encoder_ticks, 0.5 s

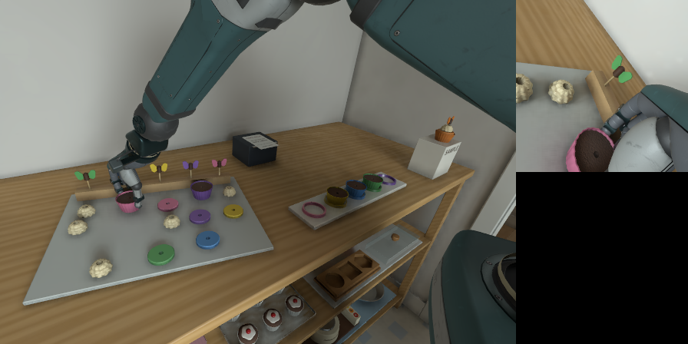R joints 7 53 83 7 0, 736 -68 857, 0 0 -100, 99 -13 0, 30, tips 15 15 124, 15 76 126, 6 43 73. Torso joints 636. Base. Camera 268 265 1213, 36 -81 -47, -90 -44 7
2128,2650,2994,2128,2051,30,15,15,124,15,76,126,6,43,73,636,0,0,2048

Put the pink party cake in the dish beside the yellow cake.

2154,2552,3107,2113,2048,13,16,22,123,16,68,125,6,43,68,636,0,0,2048
